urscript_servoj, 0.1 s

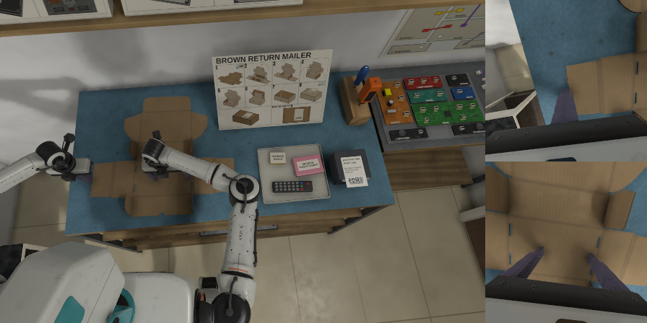R joints 79 11 -88 77 -101 87 -115, 493 -19 15, 1 0 -100, 2 -100 0, 113. L joints 100 48 -119 92 -84 69 -137, 492 293 12, 0 1 -100, 2 -100 -1, 0. Torso joints 375. Base. Camera 122 -265 1141, 35 -2 -94, -3 -100 1
servoj([1.3743, 0.2001, -1.5360, 1.3443, -1.7616, 1.5223, -2.0123]) # right
rq_move(31) # right
servoj([1.7441, 0.8337, -2.0753, 1.6071, -1.4729, 1.2011, -2.3967]) # left
rq_move(255) # left
set_torso([0.375])
set_base([0.000, 0.000, 0.0000])

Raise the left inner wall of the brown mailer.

servoj([1.3631, 0.1861, -1.5529, 1.3241, -1.7738, 1.5155, -2.0136]) # right
rq_move(28) # right
servoj([1.7719, 0.8262, -2.0524, 1.6145, -1.4418, 1.2342, -2.3936]) # left
rq_move(254) # left
set_base([0.000, 0.000, -0.0003])
